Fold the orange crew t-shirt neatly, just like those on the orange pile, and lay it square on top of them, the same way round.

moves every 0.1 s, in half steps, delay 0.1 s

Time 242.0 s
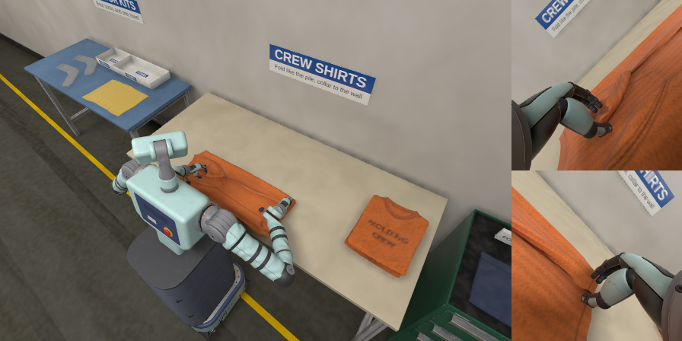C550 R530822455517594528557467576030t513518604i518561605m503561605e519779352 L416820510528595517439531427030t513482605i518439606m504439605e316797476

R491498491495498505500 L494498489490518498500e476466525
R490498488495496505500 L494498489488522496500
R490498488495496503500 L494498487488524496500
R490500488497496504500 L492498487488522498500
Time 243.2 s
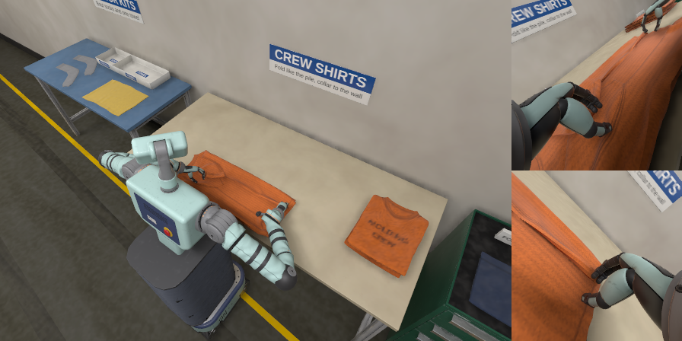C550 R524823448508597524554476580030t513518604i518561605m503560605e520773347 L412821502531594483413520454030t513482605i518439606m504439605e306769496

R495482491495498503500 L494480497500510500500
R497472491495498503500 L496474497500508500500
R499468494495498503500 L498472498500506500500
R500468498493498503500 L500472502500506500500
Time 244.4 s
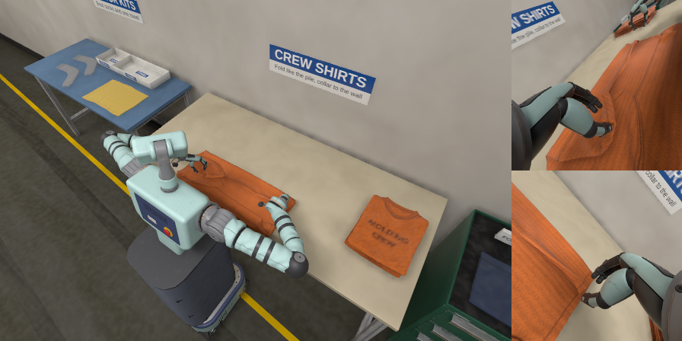C550 R525806448502599511550490586030t513518604i518561605m503560605e529752351 L416806508521596481406514468030t513482605i518439606m504439605e314750511

R512466512492496501500 L531468537509504509500
R512466512492496499500 L531468537509502509500
R512466512494496499500 L529470537509502509500
R507478507 L519480521
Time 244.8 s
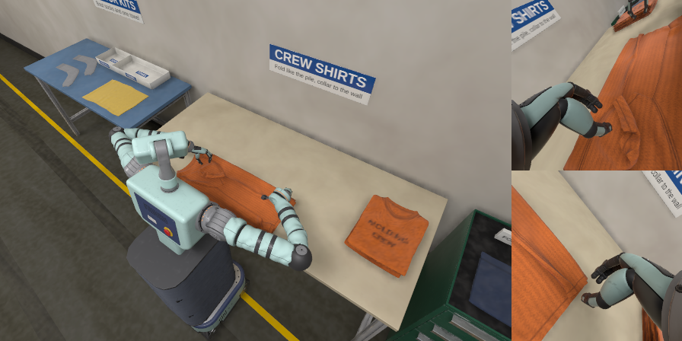C550 R528800451501600505548495588030t513518604i518561605m503560605e531746355 L423799517513598486405509471030t513482605i518439606m504439605e322750518

R502492500498500500500
R498496498 L498496498
hold
R498500500 L498500500500500502500
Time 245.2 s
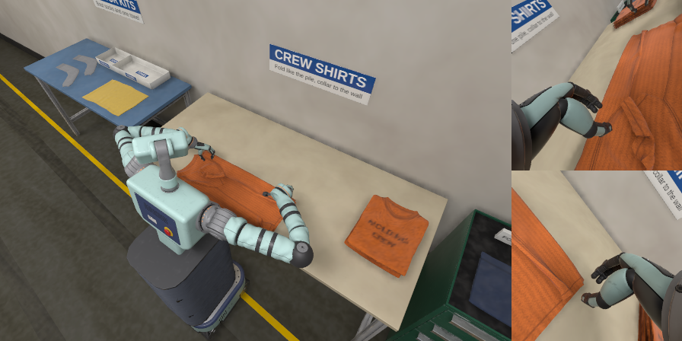C550 R529797452501600503547497588030t513518604i518561605m503560605e532745357 L426797520511599488404507472030t513482605i518439606m504439605e325750520

R505510509498502502500 L495508505501498508500
R507520517493502505500 L492518511504496515500
R509524522493502505500 L492522513504494517500
R507524521493502503500 L492522511502492516500
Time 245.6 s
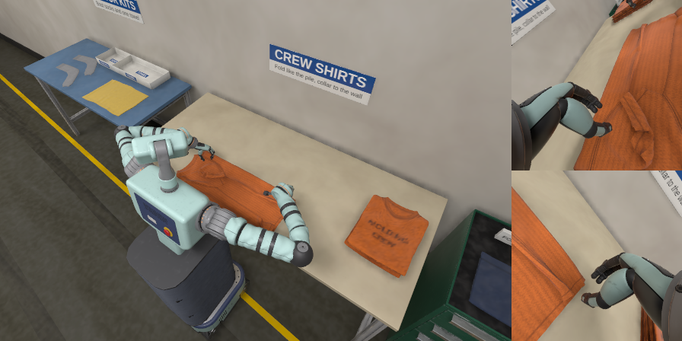C550 R530800454499600500548500588030t513518604i518561605m503560605e533749360 L425799521505599490405501470030t513482605i518439606m504439605e327751521

R505522519493502503500 L493522509502492516500
R505522517493502503500 L493522507502492516500
R504524515493504503500 L493522505502490516500
R504524513491504503500 L493522505500488514500
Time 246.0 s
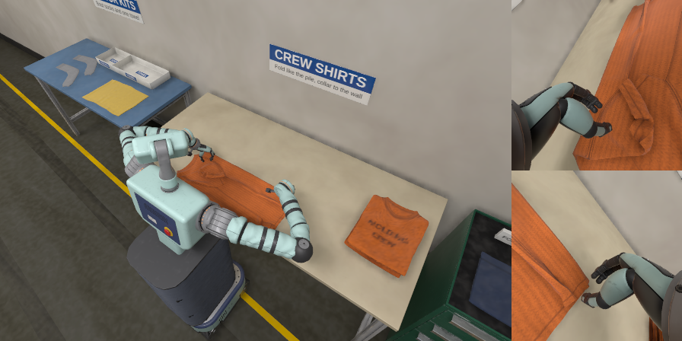C550 R532806458496600494549507587030t513518604i518561605m503560605e534757367 L423805524493599490407490465030t513482605i518439606m504439605e331753523

R502524510493502503500 L495522503498488514500
R501522506493502503500 L496522501496488514500
R500522502493502503500 L496520497496486512500
R498524500493504505500 L497522495495482509500
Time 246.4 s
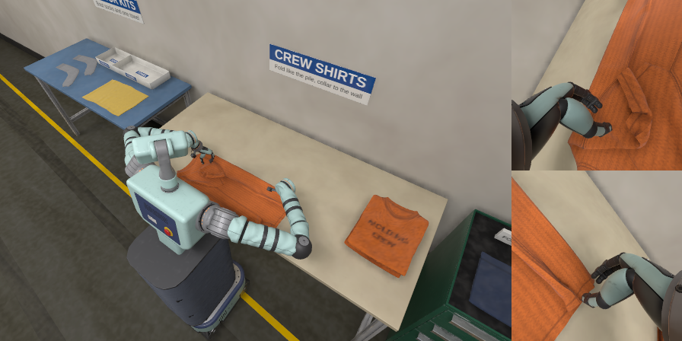C550 R532812461493599489551513585030t513518604i518561605m504560605e535761372 L422811525483598487413479456030t513482605i518439606m504439605e335756525

R496524497493504505500 L499524492493478507500
R495524495493504503500 L498524488493476507500
R493522493495502503500 L498522486491476507500
R491520493495502503500 L496518483491478505500
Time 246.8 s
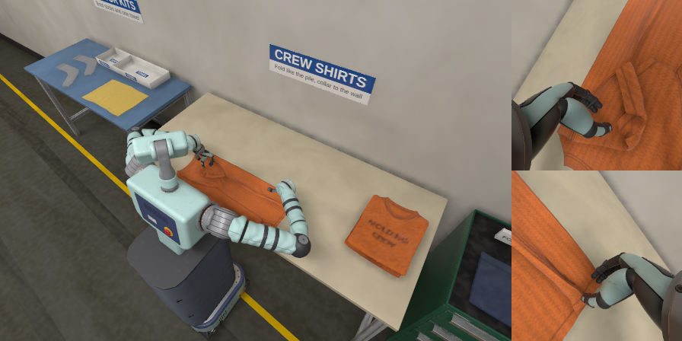C550 R532818460489598483553520583030t513518604i518561605m504560605e534764374 L421817523479595479422471444030t513482605i518439606m504439605e338759525

R491514493 L497510481493484503500
R489506492498502500500 L497506479493492503500
R489502490 L493502479494496501500
R490500486 L491498476494498501500
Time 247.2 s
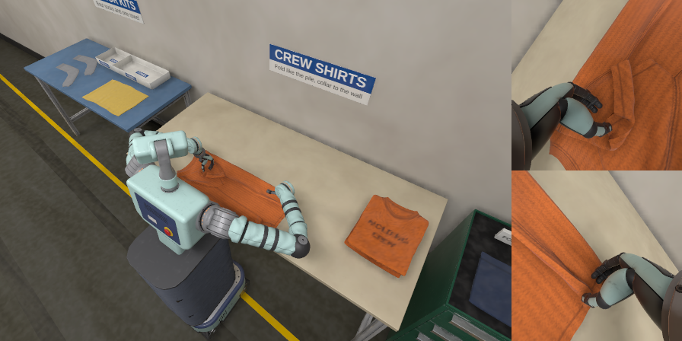C550 R530822459488597481553523582030t513518604i518561605m503560605e534766374 L421820519479593471431464437030t513482605i518439606m504439605e340761525

R488498484 L492496474494500501500
R487498482 L492496474494502499500
R487498482 L492498474494502499500
R489496482 L492498474494502501500
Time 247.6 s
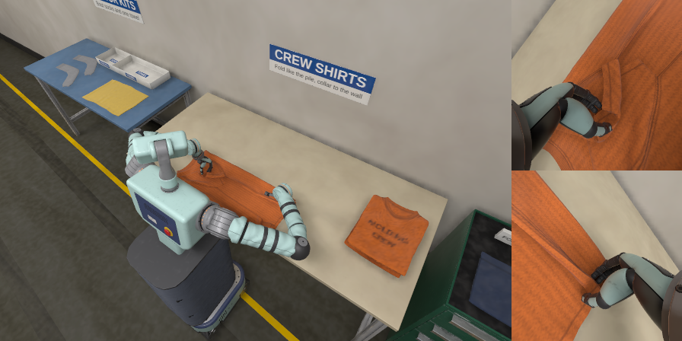C550 R528822456488597481554522581030t513518604i518561605m504560605e533765372 L419820514479592466431461439030t513482605i518439606m504439605e339761525

R489498482 L492498474494500501500
R486498484 L492498474494500501500
R488498484 L492498474
R489498482 L492496474496500501500
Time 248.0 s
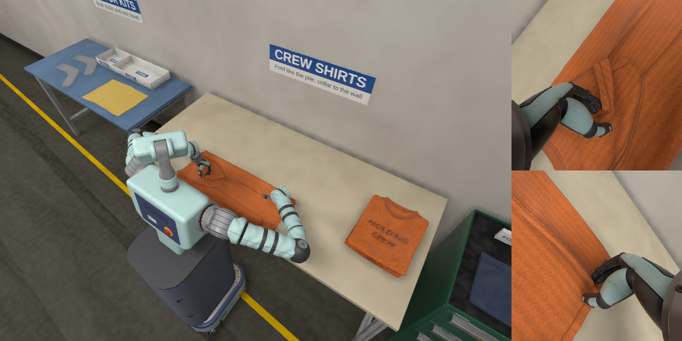C550 R525822452488597481554522581030t513518604i518561605m503560605e533764369 L418820508478590462431458441030t513482605i518439606m504439605e338761525

R487498482 L494496473
R487496482 L494496473
R487498482 L492496471
R487496482 L491496468
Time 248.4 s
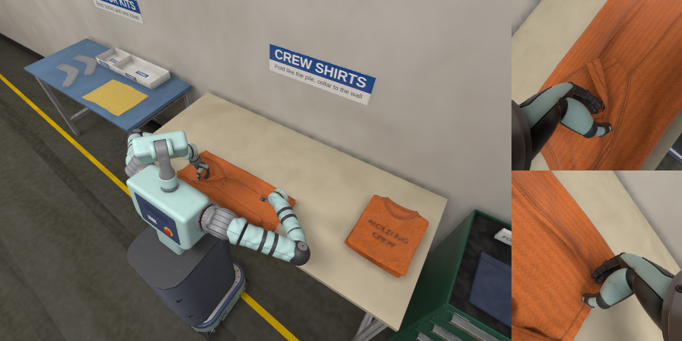C550 R522822448488597481554522581030t513518604i518561605m504560605e533763365 L416820502477589461431457442030t513482605i518439606m504439605e338762524

R488496484 L492496472
R488496486 L493496479
R492492489500498500500 L496492487498502500500
R495486491 L499486496
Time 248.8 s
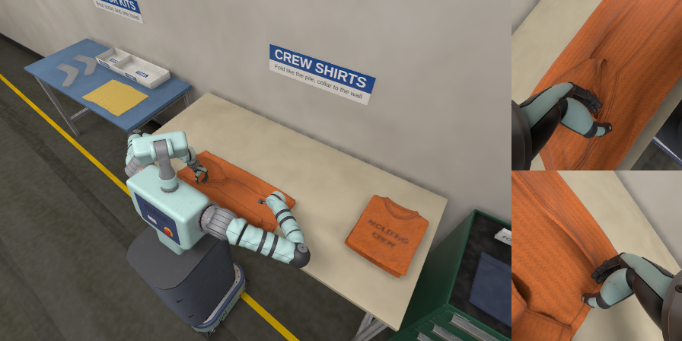C550 R520822445488597481554522581030t513518604i518561605m503560605e532761363 L415819496477589461431457441030t513482605i518439606m504439605e338762524

R497476493502496500500 L500478502500504500500
R497468493504492499500 L501470506
R497466495505492497500 L503468507500504500500
R498466498505492497500 L505470509502506500500
